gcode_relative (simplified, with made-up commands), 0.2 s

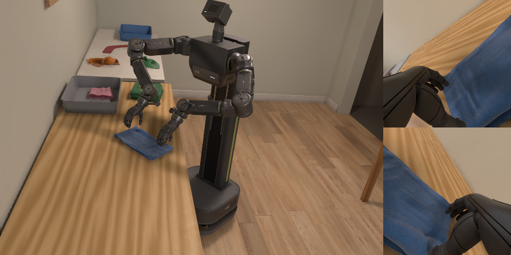R 546 -113 59, 11 -1 -99, 99 0 11, 66, tips 13 0 104, 18 78 106, 3 78 105, -11 79 102, -24 80 90. L 545 118 58, 10 0 -99, -99 0 -10, 66, tips 13 0 104, 18 -78 105, 3 -78 105, -11 -79 102, -24 -80 90. Base. Camera 1693 1222 964, -69 -56 -46, -67 74 10

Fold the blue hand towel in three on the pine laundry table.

T1 G91 G1 X5.5 Y11.5 Z-2.5 A0.6 B2.1 C0.0 S65.8
T2 G91 G1 X5.4 Y-11.1 Z-3.4 A0.1 B1.8 C0.0 S65.7
